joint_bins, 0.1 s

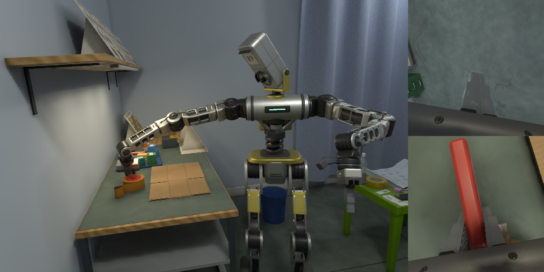R joints 56 78 -91 30 94 -77 117, 178 -761 19, -40 -12 -91, -28 96 0, 22. L joints 79 34 -83 78 65 -71 -48, 610 185 116, 41 -3 -91, -91 6 -41, 0. Torso joints 406. Base. Camera 1436 -91 556, -95 -20 -23, -19 98 -6

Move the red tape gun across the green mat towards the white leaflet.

143 143 131 150 113 117 136 27 122 128 127 126 124 135 129 0 128 128 128 128
